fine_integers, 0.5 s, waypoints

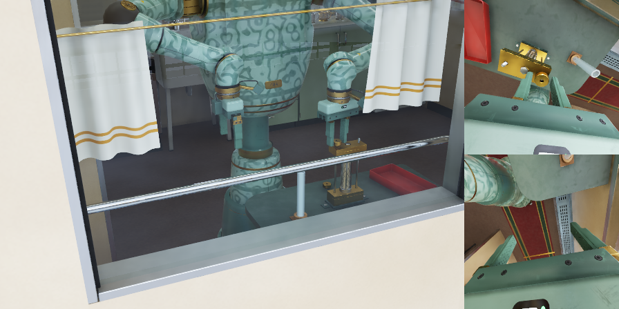R 291 -216 240, 0 1 -100, 100 -7 0, 110. L 397 68 212, -1 0 -100, 8 -100 0, 36. Base. Camera 1544 -742 778, -84 36 -40, 40 91 -4
29091,-21632,24037,-22934,-21356,-194,11000,39668,6776,21150,-31376,-1309,140,3624,0,0,0

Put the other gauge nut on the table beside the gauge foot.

29098,-21602,24039,-22937,-21358,-193,11000,39623,6805,21206,-28480,13297,149,3624,6,11,0
